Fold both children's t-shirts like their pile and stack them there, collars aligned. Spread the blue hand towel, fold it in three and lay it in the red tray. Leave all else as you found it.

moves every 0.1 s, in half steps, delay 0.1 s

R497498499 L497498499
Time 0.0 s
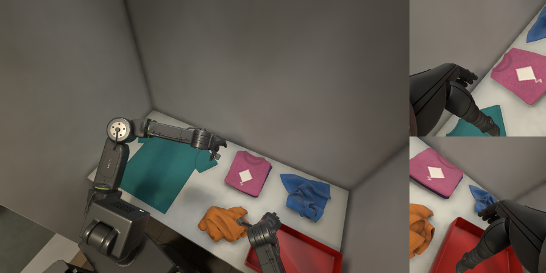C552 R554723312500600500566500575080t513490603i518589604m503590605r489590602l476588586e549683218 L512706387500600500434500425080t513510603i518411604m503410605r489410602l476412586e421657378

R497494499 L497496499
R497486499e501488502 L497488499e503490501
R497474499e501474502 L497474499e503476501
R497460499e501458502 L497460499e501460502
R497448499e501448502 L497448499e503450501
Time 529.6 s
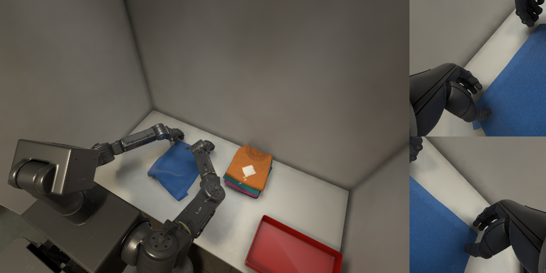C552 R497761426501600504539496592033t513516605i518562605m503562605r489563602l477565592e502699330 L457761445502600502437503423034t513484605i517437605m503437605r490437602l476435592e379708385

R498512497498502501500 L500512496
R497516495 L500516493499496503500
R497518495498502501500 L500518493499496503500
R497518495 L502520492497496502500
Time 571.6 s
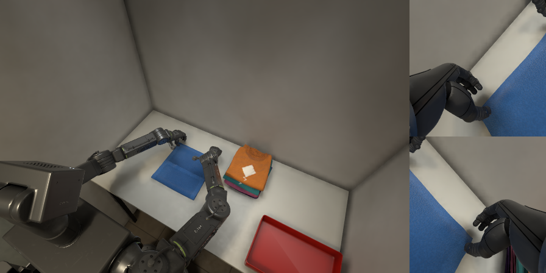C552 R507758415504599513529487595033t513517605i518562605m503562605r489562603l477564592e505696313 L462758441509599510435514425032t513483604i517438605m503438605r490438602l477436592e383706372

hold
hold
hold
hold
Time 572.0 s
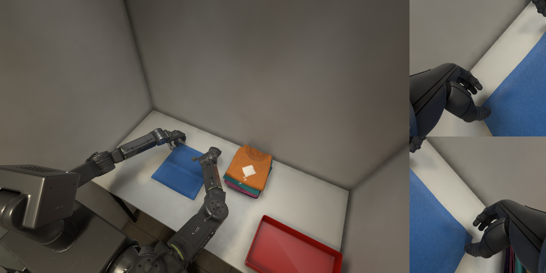C552 R507758414504599513529486595033t513517605i518562605m503562605r489562603l477564592e504696313 L461758440509599511435514425032t513483604i517438605m503438605r490438602l477436592e384705372

hold
hold
hold
hold
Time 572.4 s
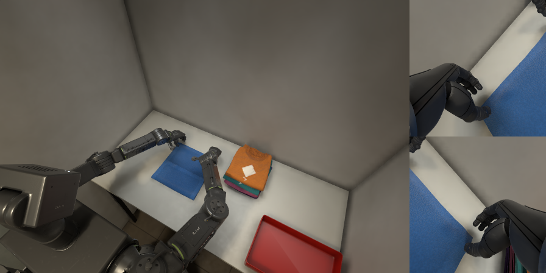C552 R507758414504599513529486595033t513517605i518562605m503562605r489562603l477564592e504696313 L461758440509599511435514425032t513483604i517438605m503438605r490438602l477436592e384705372

hold
R498504497497502502500 L498504497497498502500
R496512498492506503500 L495512496494496506500
R492522498489508505500 L495522496489492509500
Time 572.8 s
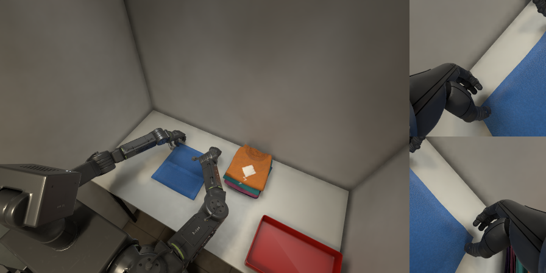C552 R507758414504599512529487595033t513517605i518562605m503562605r489562603l477564592e504696313 L461758440508599510435513425032t513483604i517438605m503438605r490438602l477436592e384705372

R490528499486508504500 L496528498487492510500
R492528498489506505500 L496528498491494508500
R496524498490504504500 L496524498494496506500
R496520498 L495520496
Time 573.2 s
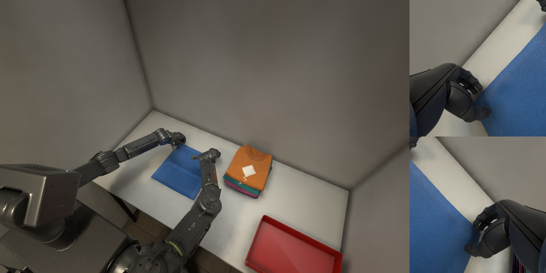C552 R505763414501600505534495594033t513517605i518562605m503562605r489562603l477564592e498696318 L460763440503600504438505422032t513483604i517438605m503438605r490438602l477436592e389704371

R495516496 L497516495497500502500
R497512495 L498512497
L498506497
R500506496
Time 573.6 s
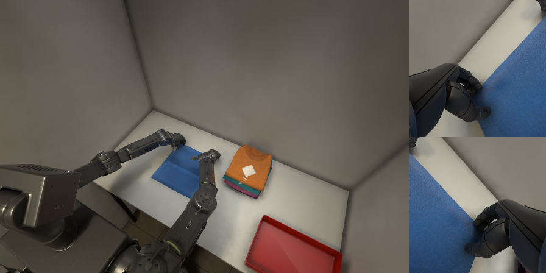C552 R505766414501600503534497594032t512517605i518562605m503562605r489562603l477564592e494696320 L460766439502600502438503422032t513483604i517438605m503438605r490438602l477436592e391703371

L499504498
hold
Rt501499500i499500500 L499504498
hold
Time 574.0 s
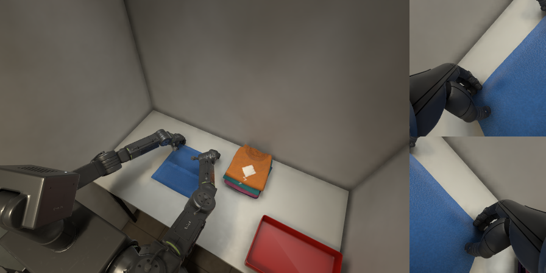C552 R505766414501600503534497594032t512517604i518562605m503562605r489562603l477564592e493696320 L460766439502600502438503422032t513483604i517438605m503438605r490438602l477436592e392703371

Rt501498500 Lt500501501
Rt501500500i500499500m500499500l500499500 L498504497t500500501m500501500r500501500l500501500
R497504492m500500501r500498500 L494504494
R496504490t501507499i500496499m500499500r500495500l500495500 L493504493t500496500i500502500r500505500l500505500
R497504488t501515497i500492499m500496499l500495500 L493504493t501488497i500506499m500503499r500506500l500506500
R498504489t502521494i500489497m500494498r500496500 L493504493t502481495i500511498m500506499l500506500
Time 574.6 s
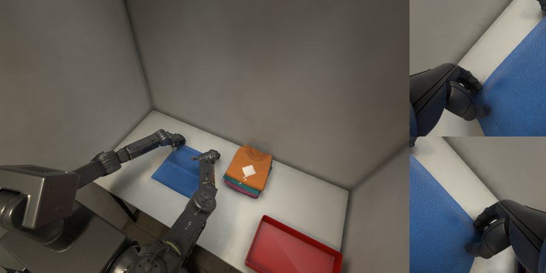C552 R505766413501600503534497594030t512519604i517561605m503562605r489560603l477562592e494696320 L460766439502600502438502422029t513481605i517439605m503439605r490440602l477438592e391703371

R498504489t502518495i500490498m500494499r500497500l500497500 L493504493t502479493i500511497m500507498r500503500
R496502490498500501500t501512496i500492498m500495499r500496500l500496500 L495502492i500509498m500506499r500503500l500503500
R495500489m500496500r500496500l500496500 L495500492t501492497i500507499m500505500r500504500l500504500
R497500488t501507498i500493499m500496500r500496500l500496500 L494500490
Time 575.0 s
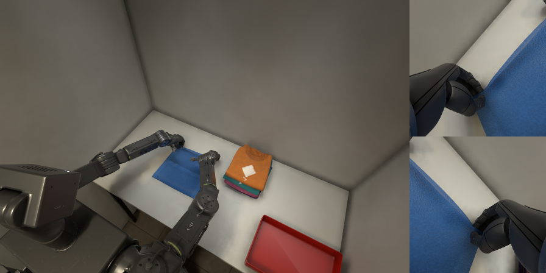C552 R505766413501600503534497594005t514536600i517552603m503555603r489555603l477557592e496697318 L459767438502600502438503422004t514463600i518448603m503445603r490445602l477444592e389705371

R497500488m500496500l500497500 Lt501491497i500507498m500504499r500503500l500503500
R497502488t501509497i500492498m500496500r500497500l500497500 L493500493t501490496i499508498m500505499r500503500l500503500
R495502489t501510496i500491497m500495499r500497500l500497500 L493502493r500503500
R497502488t501511496i499490497l500497500 L492502491t501489495i499509497l500502500
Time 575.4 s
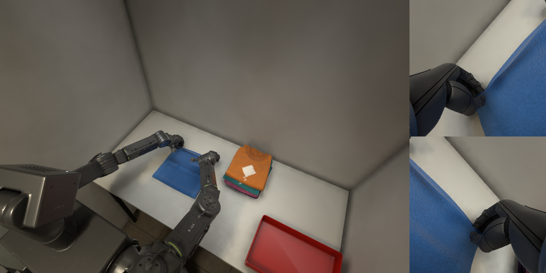C552 R504766412501600503534497594003t514536601i518551604m503553604r489551602l477553592e497697317 L458766437502600502438503421003t514464601i518449604m503447604r490449602l477447592e388706370

R497502488i499490497m500495499r500498500 L494502490i500510497m501504499r500502500l500502500
hold
Rt501512495i500489497m500495499r500498500l500498500 Lt501488495
Rm501495498 Lm500503499r500501500l500501500
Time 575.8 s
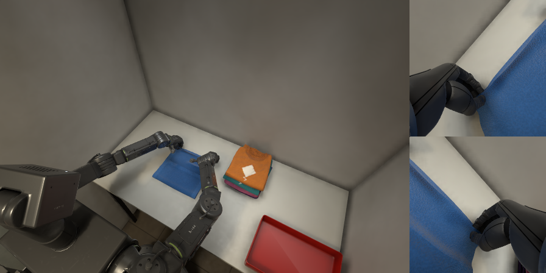C552 R504766410501600503534497594002t514537602i517551605m503551604r489548602l476550592e499698316 L458766436502600502438503422001t514464601i518449605m504450604r490452602l477451592e386707370

Ri500488496m501494498 Li499511497r500501500
Rt501513494r500499500l500499500 L496502498t501487495m500504499l500501500
Lr500501500
L496502498t501486494i500512496m500504499r500502500l500501500
Lm500505499l500502500
Lm500505498
Lr500501500
Lt501486493i499513495m500505498
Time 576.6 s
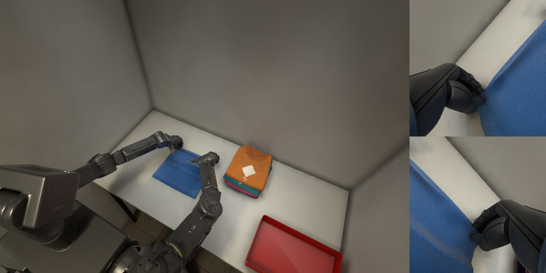C552 R504766410501600503534497594002t515536602i518551605m504551605r489546602l476547592e499698316 L457766436502600502438503422001t514463602i518449605m504451604r490455602l477454592e386707370

Rr500499500
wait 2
R497496495 L496496498
R497490492500498500500 L495490496500502500500
R496478490500496500500i499488496 L493478493500504500500
R495468489502494499500m500494498 L494468490502506499500
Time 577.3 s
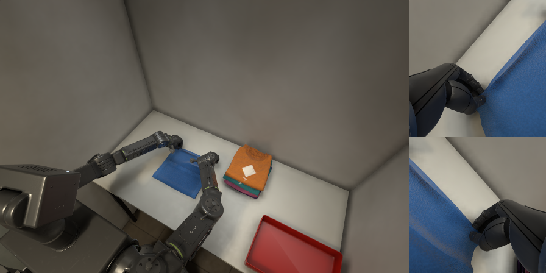C552 R504766410501600502534497594002t515536602i518551605m504550605r489545602l476547592e499698315 L457766436502600502438503422001t514464602i517449605m503451605r490455602l477454592e385707370

R493460485t500514494l501499500 L493460485
R493458481 L489460483
R491458478502498499500i499488496 L488458477
R486458473t500515493i499487495m500494497r500499500e534488479 L485456472502500499500
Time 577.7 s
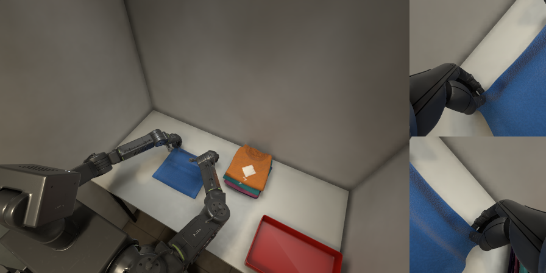C552 R503759408501600503532496595001t515536602i518551605m504550605r489545602l477547592e505697312 L456759434502600503436504423001t514464602i517449605m503451605r490455602l477454592e380707371

R482458464502500499500l500499500e539488471 L482456464
R481458458502500499500 L479460459
R478464453503500501500 L477464455502500499500
R476468451503500501500 L475468452
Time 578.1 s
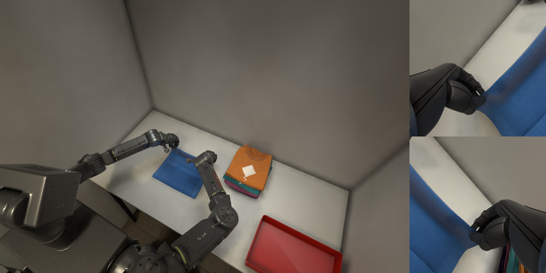C552 R500753403502600505531495595001t515536602i518551605m503550605r489544602l477546592e512695307 L453753429503600504436505423001t514464602i517449605m503451605r490455602l477454592e372708371

R474474448 L474472448502502496500e452504495
R473478446502500499500 L473478446
R472484444 L472484444
R472490444 L471492443500500500500
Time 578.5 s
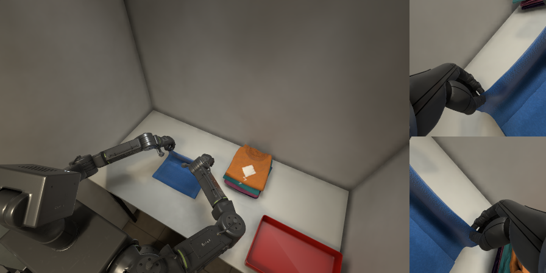C552 R495748394502600507531493595001t515536602i518551605m503550605r489544602l477546592e517696300 L449748420505600505436507424001t514463602i517449605m503451605r490455602l477454592e363710369

R471502443 L471500443
R471510443498500501500 L471510443498500501500
R471518445e507510474 L471520445
R473524449497500502500 L473524449497500502500
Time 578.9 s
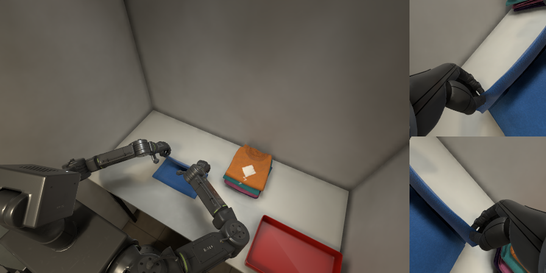C552 R490748384502600506531493595001t515536602i518551605m503550605r489544602l477546592e520698293 L444748410504600505436507424001t514463602i517449605m503451605r490455602l477454592e356711366

R476528454 L476526454
R479528459496500500500 L480528461497500502500
R482528464496500500500 L482530464495500503500
R483532468494500501500 L485532469496500505500
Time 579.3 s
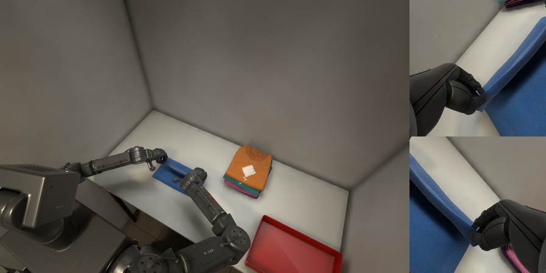C552 R486753376502600505531495595001t515536602i518551605m503550605r489544602l477546592e520700289 L440753403503600504436505424001t514464602i517449605m503451605r490455602l477454592e351714363

R486530473494500501500 L486530473496500505500
R488530477 L488528477
R490526480497500502500 L490526480497500502500
R492524484497500502500 L491524482497500502500
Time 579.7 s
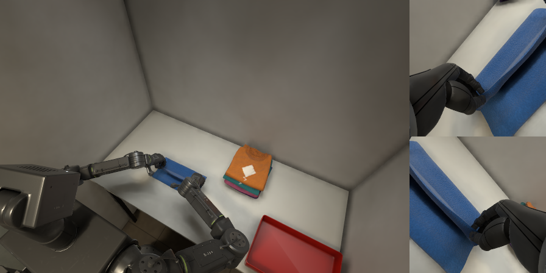C552 R484758372501600502531498595001t515536602i518550605m503550605r489544602l477546592e520702287 L437758398501600501436502423001t514464602i517449605m503452605r490455602l477454592e349715360

R494518487 L494520487
R496514490 L495514492
hold
L498502497
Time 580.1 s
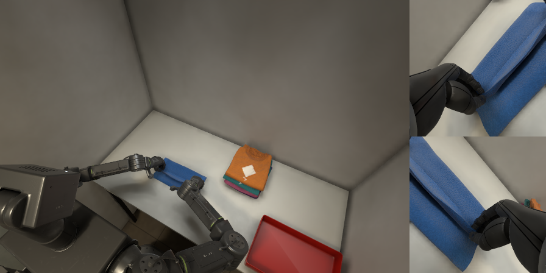C552 R483762370500600500531500595001t515536602i518550605m503550605r489544602l477546592e519704286 L436762396500600500436500423001t514464602i517449605m503452605r490455602l477454592e348716359

R499500498
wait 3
Rt500514494m500494498 Lt501486494
Rt500513494i499488496 Li500512496
R499498498t500512495m500495498 Lt501487494m500504498
R498498497t499508497i499491497m501497498r500502500l500502500 L500498496t500492497i500509497m500502499r500498500l500498500
R497498495t498499501i499497499m501500500r500506500l500505500 L499498494t499502501i499503499m500499500r500495500l500495500
R496498493t498489502i500504500m500505500r501507499l500508500 L496498490t498512502i499497500m500494501r500490500l500492500
